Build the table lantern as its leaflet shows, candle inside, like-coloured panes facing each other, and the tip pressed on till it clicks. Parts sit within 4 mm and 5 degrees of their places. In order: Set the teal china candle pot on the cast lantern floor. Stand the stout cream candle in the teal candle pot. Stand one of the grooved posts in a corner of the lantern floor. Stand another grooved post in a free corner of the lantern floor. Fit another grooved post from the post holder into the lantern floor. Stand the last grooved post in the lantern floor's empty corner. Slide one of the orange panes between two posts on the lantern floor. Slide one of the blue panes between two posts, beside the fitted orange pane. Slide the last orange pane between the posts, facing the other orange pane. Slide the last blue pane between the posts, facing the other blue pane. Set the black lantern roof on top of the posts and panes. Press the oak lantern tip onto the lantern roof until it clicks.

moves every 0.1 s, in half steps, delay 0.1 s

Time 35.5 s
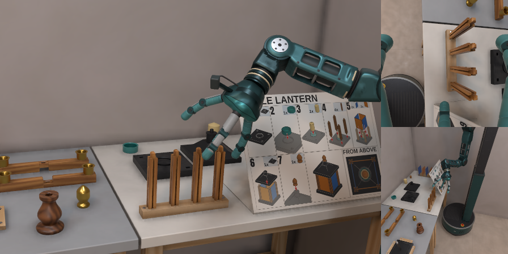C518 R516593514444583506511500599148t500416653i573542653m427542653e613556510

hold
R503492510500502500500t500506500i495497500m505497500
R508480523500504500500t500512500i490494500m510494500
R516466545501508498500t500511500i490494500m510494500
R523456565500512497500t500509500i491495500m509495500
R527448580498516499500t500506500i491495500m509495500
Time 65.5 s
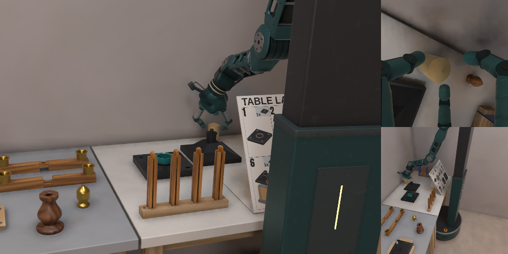C518 R528630661510582556592471525062t500460652i534520652m466520652e557545579

R500526500
R500520500
R501512498
hold
R500500500
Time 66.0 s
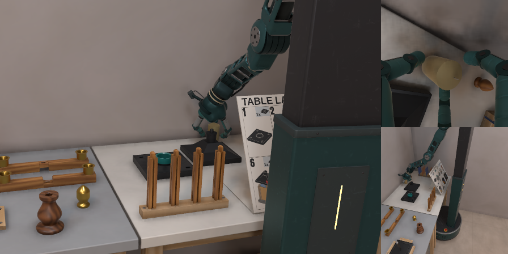C518 R528635661510582557592471525062t500460652i534520652m466520652e555543583

Rt500502500i498499500m502499500
Rt500504500i496498500m504498500
Rt500504500
Rt500504500i496498500m504498500
Rt500504500i496498500m504498500
Rt500504500m504498500
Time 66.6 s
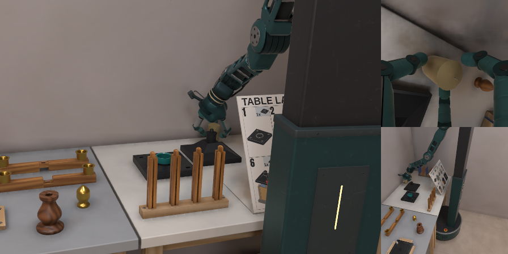C518 R528635661510582557592471525052t500465652i530517652m470517652e555543583

Rt500504500i496498500m504498500
Rt500504500i497498500m504498500
Rt500504500i497498500m504498500
Rt500504500i497498500m501499500
Rt500501500i499500500
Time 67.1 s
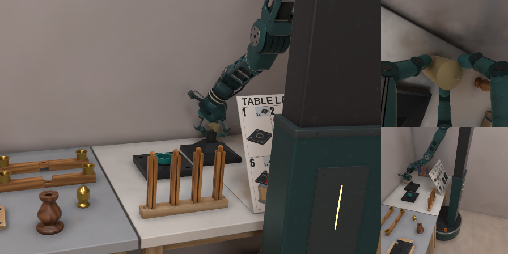C518 R528635661510582557592471525042t500471653i525515652m474515653e555543583

Rt500504498i495497498m507496497
Rt500508497i489494496m512493495
Rt500511496i486492494m515491494
Ri488493495
hold
Rm513492495
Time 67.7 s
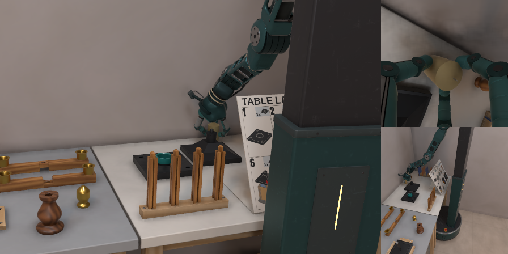C518 R528635661510582556592471525038t500472652i523513651m476514652e555543583

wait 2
R498484499500498500500
R496468495500494500500
R486454476498482499500i492495497m513492494
R474444457497466501500
R463438441497456501500
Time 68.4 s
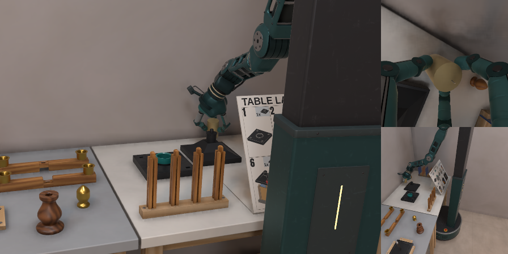C518 R525628658505583556589471534037t500472652i522513651m476514652e559548573

R454436433496452500500
R445444428496452500500m513491494
R439452427496450500500m513491494
R437468421497450498500m512491494
R437480418497450498500m512491494
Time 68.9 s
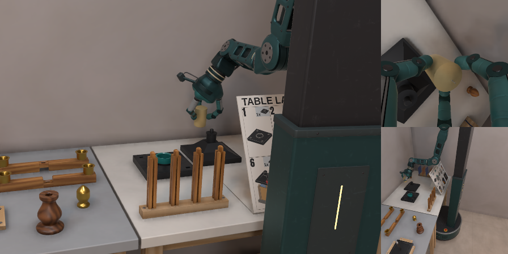C518 R512613639481584551566473570037t500472652i522513651m476514652e561551562

R439496415496450500500m512491494
R442508413496450500500m512490495
R445518412497450498500m512490495
R449524409497450498500m512490495
R456532409495452497500m512490494
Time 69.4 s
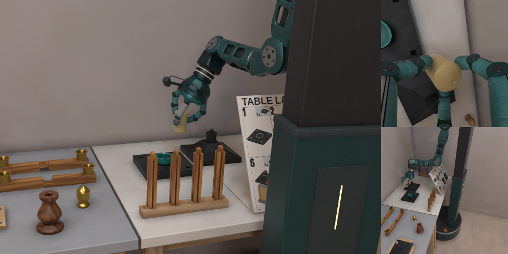C518 R496614616463586536528474592037t500472652i522513651m476514652e559551558

R462534415495454497500m512490494
R471532432497462498500m512490494
R482526452498474499500m512489494
R491516476500486500500i492495497m512489494
Rm512489494
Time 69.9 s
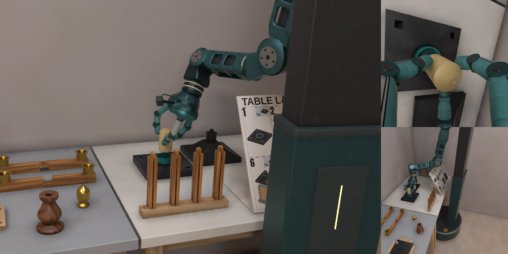C518 R488622597456588520496476597037t500472652i522513651m476514652e557551557

Rm512489494
Ri492495497m512489494
R502500501498500499500t500511496i493495497m512489494
R499502502498500496500m512489494
R499506502m512489494
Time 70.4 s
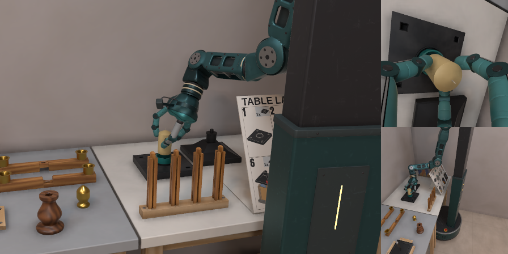C518 R488623597457588519495476597037t500472652i522513651m476514652e557551558

R499510502499500497500m512488494
R500510500499500497500m512488494
R500510500m512488494
R500508500i493496498m512488494
R500510500m512488494
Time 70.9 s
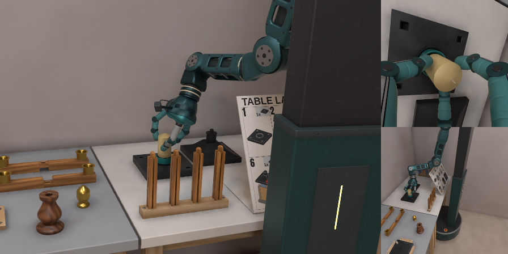C518 R488626597458589519494477597037t500472652i522513651m476514652e555551559

R499510502m512488494
R500510500m512488494
R500508500m512488494
R500508500m512488494
R500508500m512488494
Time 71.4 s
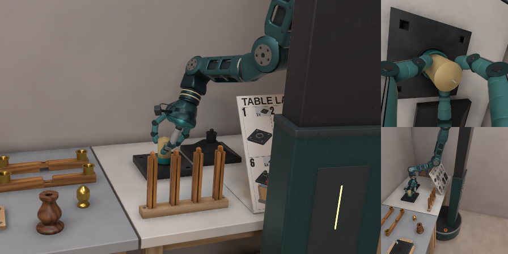C518 R488628597458589519494477597037t500472652i522513652m476514652e555551560

Rm512488494
R500502500i494496498m512488494
Rm512487494
Rm512487494
Rt499512496m512487494
Rt500509497i495497498m509491496
Rt500503499i498499500m503497499
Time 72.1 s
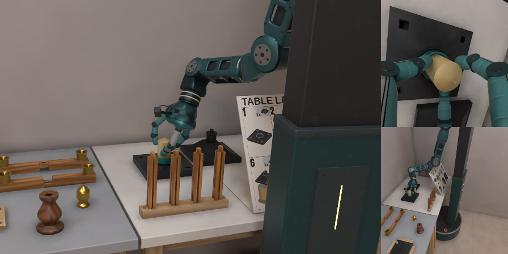C518 R488629597458589519494477597037t500472652i522513652m476514652e554550560

Rt500499500i501500500m499500500
Rt500499500i501501500
Rt500498500i502501500m499501500
Rt500498500i502501500m498501500
Rt500495500i505503500m495503500
Ri505503500
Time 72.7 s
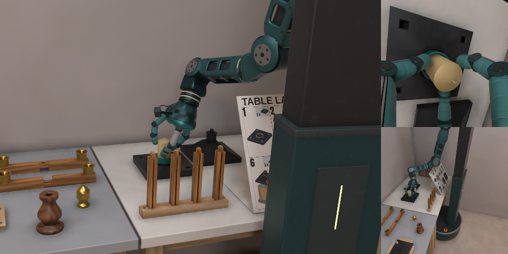C518 R488629597458589519494477597045t500468652i525515652m473516652e554550560

Ri505503500
hold
hold
hold
R500480500
R500456500
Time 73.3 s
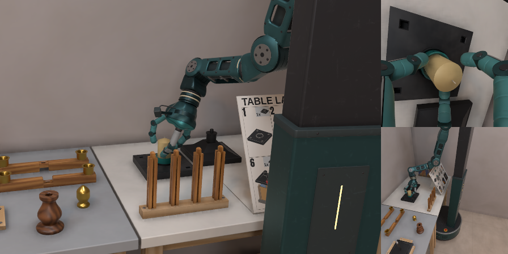C518 R488628597458589519494477597053t500465652i530517652m470518652e555551559

R500438500500502500500
R500430496500506500500t500502500i498499500m502499500
R496426475496520502500t500504500i497498500m504498500
R490424454492532505500t500504500m504498500
R486424434484538504500t500504500i497498500m504498500
